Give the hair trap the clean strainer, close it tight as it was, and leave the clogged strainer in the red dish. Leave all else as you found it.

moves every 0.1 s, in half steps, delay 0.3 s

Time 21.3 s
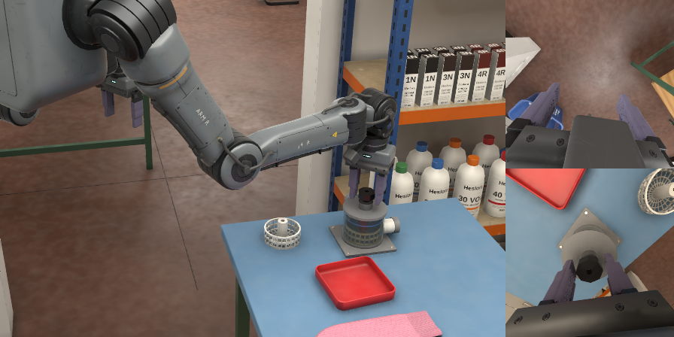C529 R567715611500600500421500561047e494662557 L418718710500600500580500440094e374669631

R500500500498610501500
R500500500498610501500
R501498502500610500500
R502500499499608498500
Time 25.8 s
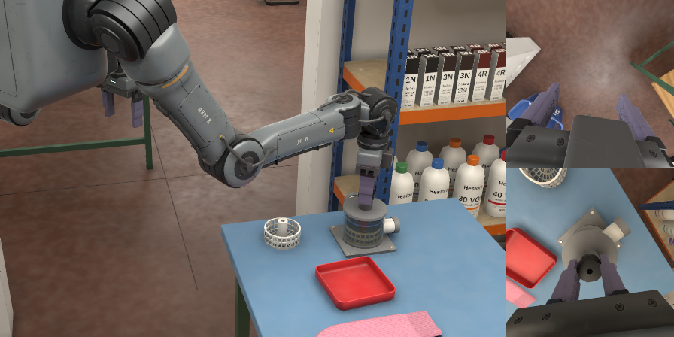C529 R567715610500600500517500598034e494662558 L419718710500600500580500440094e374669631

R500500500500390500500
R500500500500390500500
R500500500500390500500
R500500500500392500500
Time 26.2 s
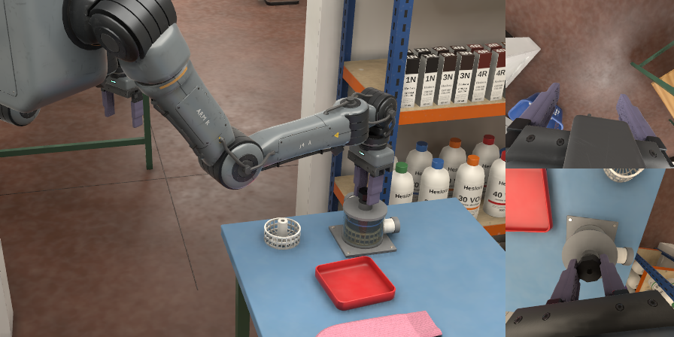C529 R567715610500600500431500572034e494662557 L418718710500600500580500440094e374669631

R500500500500392500500
R500500500500390500500e522484506
R500500500500390500500
R500500500500390500500
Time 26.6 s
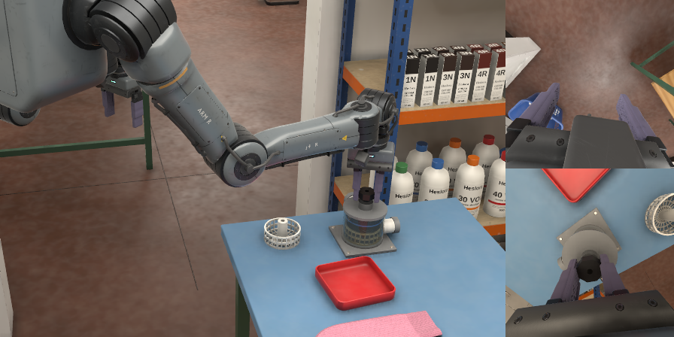C529 R567715610500600500400500497034e497660558 L418718710500600500580500440094e374669631

R500498500500390500500
R500498500500390500500
R500498500500390500500
R500498500500392500500e517488499
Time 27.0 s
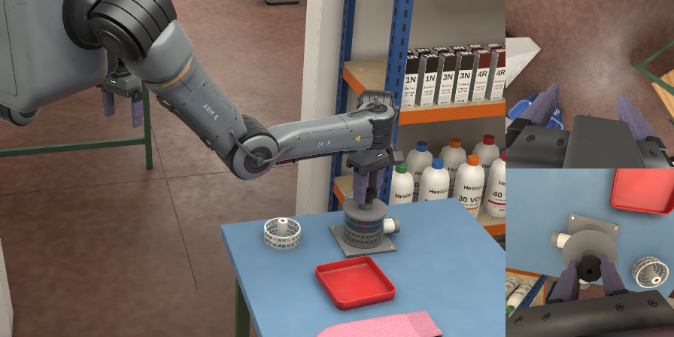C529 R567715610500600500428500431034e501657558 L419718710500600500580500440094e374669631

R500498500500392500500e500500503
R500498500500394500500e497502502
R500498500500412500500e500500503
R500500500500436500513e501498502
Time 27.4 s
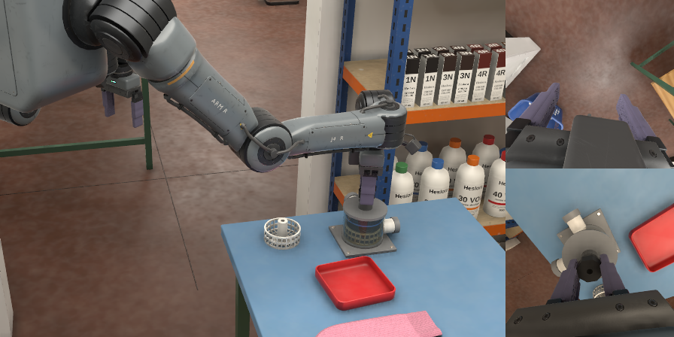C529 R567715610500600500513500401034e507654558 L418718710500600500580500440094e374669631

R500500500500466500500
hold
hold
R500500500500500500500
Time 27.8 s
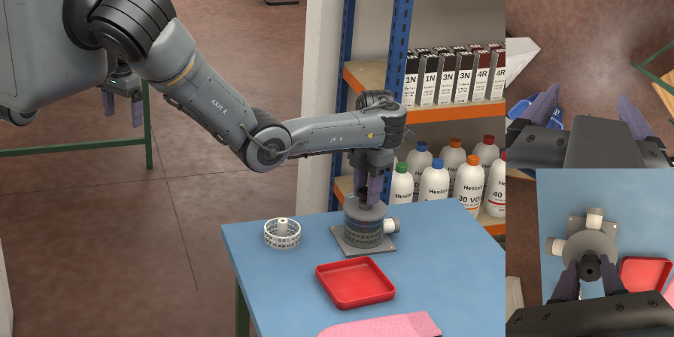C529 R567715610500600500557500418034e507654559 L418718710500600500580500440094e374669631

hold
R500498500500504500500
R500500500500524500500
R500500500500550500500
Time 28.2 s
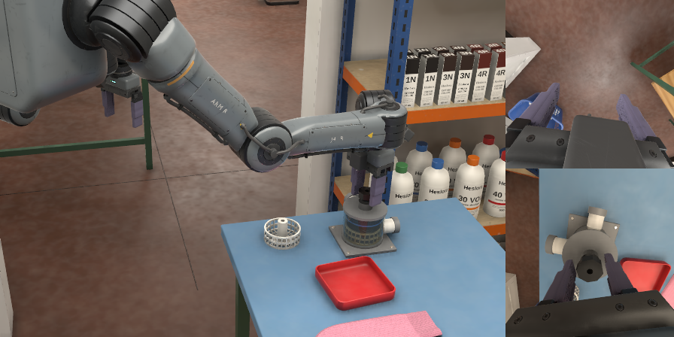C529 R567715610500600500559500419047e507653558 L418718710500600500580500440094e374669631

R498500501500578500500
R498500501500598500500
R499502498500608500500
R499500498500610500500
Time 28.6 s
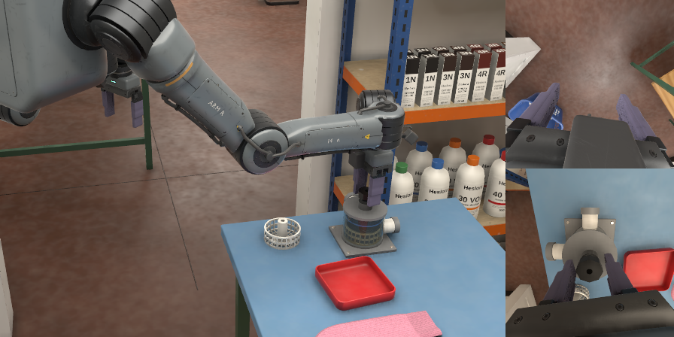C529 R567714610500600500535500406047e505655559 L418718710500600500580500440094e374669631

R500500500500610500500
R501500502500608500500
R500500500497608500500
R500500500497610500500
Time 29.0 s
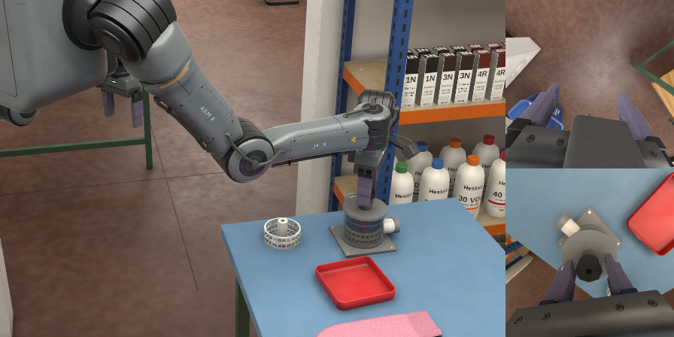C529 R567715610500600501456500410047e499659559 L418718710500600500580500440094e374669631

R500500500500610500500
R500500500502608499500
R500500500500608500500
R500500500500610500500
